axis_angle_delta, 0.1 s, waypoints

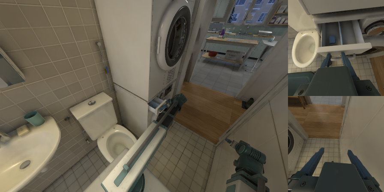R 631 -209 836, 70 -4 -71, -7 -100 0, 80. L 625 342 814, 0 60 -80, 100 0 0, 35. Camera 27 56 1478, 59 51 -63, 65 -76 0

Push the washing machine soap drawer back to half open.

right position: 0.0 0.0 0.1; rotation: 0.01 0.98 -0.20 0.5
left position: 0.0 -2.5 0.9; rotation: 0.91 0.42 0.03 0.4; gripper: 7.5
